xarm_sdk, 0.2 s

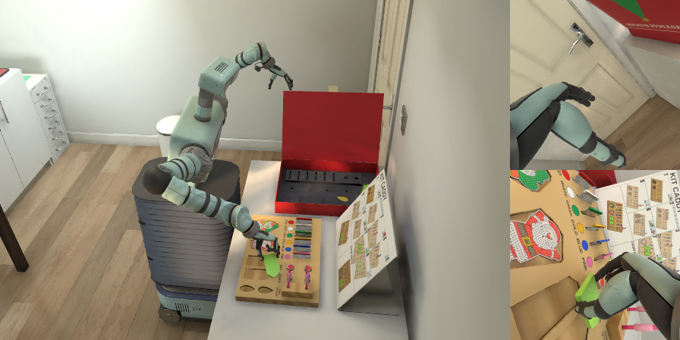R 405 -473 53, 12 -32 -94, 94 35 0, 25, tips 14 15 105, 12 68 105, 5 37 56. L 360 432 247, 0 0 -100, -100 0 0, 81, tips 13 11 103, 18 -89 104, 4 -89 105. Base. Camera 558 -1606 1266, -13 80 -59, 99 13 -4
right.set_servo_cartesian([404.5, -472.6, 53.5, -180.0, 20.2, 110.4])
right.set_gripper_position(267)
right.move_thumb(13.5, 14.6, 104.7)
right.move_index(11.9, 68.4, 105.5)
right.move_middle(5.4, 36.8, 56.1)
left.set_servo_cartesian([360.4, 432.5, 246.5, 179.8, 0.0, -90.1])
left.set_gripper_position(850)
left.move_thumb(13.3, 10.9, 102.8)
left.move_index(18.0, -89.1, 103.9)
left.move_middle(3.9, -89.2, 105.2)
base.move(0.0, 0.0, 0.0)

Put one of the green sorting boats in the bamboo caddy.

right.set_servo_cartesian([408.1, -470.7, 65.9, -180.1, 12.3, 105.6])
right.set_gripper_position(115)
right.move_thumb(13.9, 19.9, 104.2)
right.move_index(12.5, 62.8, 105.3)
right.move_middle(5.4, 36.8, 56.7)
left.set_servo_cartesian([360.6, 432.6, 246.5, 179.8, 0.0, -90.1])
left.move_thumb(13.2, 10.9, 102.7)
left.move_index(17.2, -89.8, 104.0)
left.move_middle(3.9, -88.8, 105.2)
base.move(0.0, 0.1, 0.0)
